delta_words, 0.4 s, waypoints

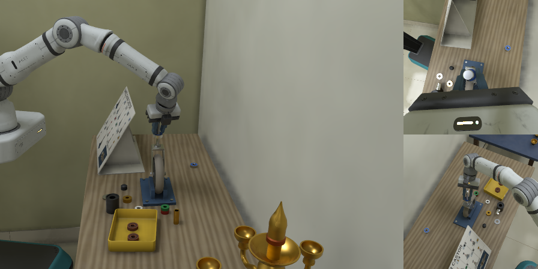R -128 518 1378, -21 86 46, 90 -2 44, 22. Camera 767, 2 36 93, 100 -6 0

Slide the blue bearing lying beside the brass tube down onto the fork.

R down 46 tipnear 1
